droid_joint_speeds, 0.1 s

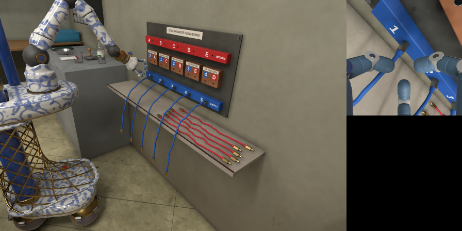R joints -16 33 -26 121 -26 -27 98, 645 -45 929, 79 -2 -61, 22 -92 32, 29, tips 0 -22 132, 19 11 133, -20 11 132. Torso joints 514. Base. Camera -50 -1236 1314, 56 69 -46, 79 -61 4

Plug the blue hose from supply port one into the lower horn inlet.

[-0.02, -0.02, -0.01, 0.03, 0.02, 0.00, -0.02, 0.80, 0.000, 0.000, 0.000, 0.000, 0.000, 0.000, 0.000, 0.000, 0.000, 0.001, 0.000, 0.000, 0.00]
